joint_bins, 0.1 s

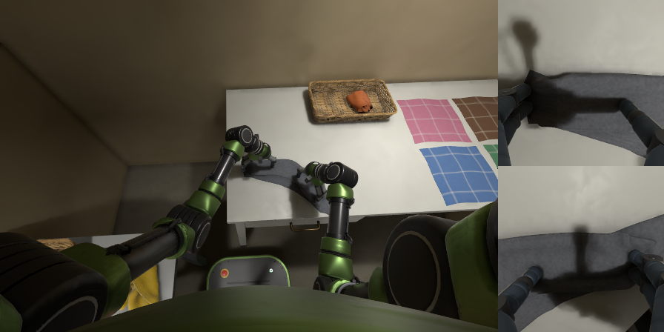R joints 16 -12 108 32 -69 127, 438 -265 820, 2 1 -100, -84 -54 -2, 106, tips 0 -58 145, 12 64 146, -12 66 146. L joints -25 20 70 39 -74 109, 540 -72 819, 0 -3 -100, 0 -100 3, 107, tips 0 57 146, 12 -67 145, -12 -67 145. Torso joints 677. Base. Head -3 62. Camera 97 -4 1663, 47 -2 -88, -5 -100 0

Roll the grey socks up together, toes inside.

128 128 128 128 128 128 223 128 128 128 128 129 128 128 130 128 128 128 128 128 128 128 234 128 128 128 128 129 129 128 129 128 128 128 128 128 128 128
